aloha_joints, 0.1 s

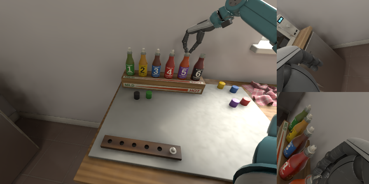R joints -29 100 63 67 110 -73 -30, 528 -585 240, 10 2 -99, 96 26 10, 3, tips 15 37 124, 24 54 125, 6 56 125. L joints 125 84 -57 118 96 -105 34, 403 398 323, 0 0 -100, -100 0 0, 96, tips 15 12 123, 21 -106 124, 4 -106 125. Torso joints 184. Base. Head -36 39. Camera 194 -50 447, 63 -45 -63, -58 -81 0
[2.177, 1.471, -1.001, 2.054, 1.680, -1.833, 0.590, 1.00, 0.015, 0.012, 0.123, 0.021, -0.106, 0.124, 0.004, -0.106, 0.125, -0.501, 1.740, 1.091, 1.164, 1.925, -1.277, -0.528, 0.03, 0.015, 0.037, 0.124, 0.024, 0.054, 0.125, 0.006, 0.056, 0.125, 0.184, 0.000, 0.000, 0.000, -0.620, 0.676]

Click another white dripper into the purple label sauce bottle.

[2.176, 1.472, -1.001, 2.054, 1.680, -1.832, 0.589, 1.00, 0.015, 0.012, 0.123, 0.021, -0.106, 0.124, 0.004, -0.106, 0.125, -0.502, 1.734, 1.088, 1.172, 1.924, -1.271, -0.528, 0.00, 0.015, 0.038, 0.124, 0.024, 0.054, 0.125, 0.006, 0.056, 0.125, 0.184, 0.000, 0.000, 0.000, -0.620, 0.676]
